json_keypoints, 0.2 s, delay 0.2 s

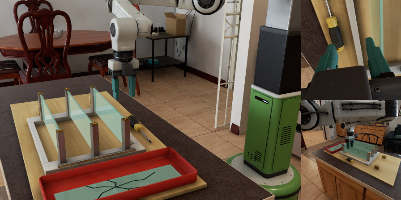R 716 81 158, 0 1 -100, 100 0 0, 48. Base. Camera 1110 1123 551, -40 -85 -35, -90 43 1
{"arm": {"points": [715.2, 80.3, 277.9, 681.6, 81.2, 157.7, 749.8, 80.9, 158.0]}, "base": [0.0, 0.0, 0.000]}

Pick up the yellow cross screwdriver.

{"arm": {"points": [669.8, 34.7, 227.6, 635.7, 34.9, 107.6, 703.9, 34.0, 107.6]}}
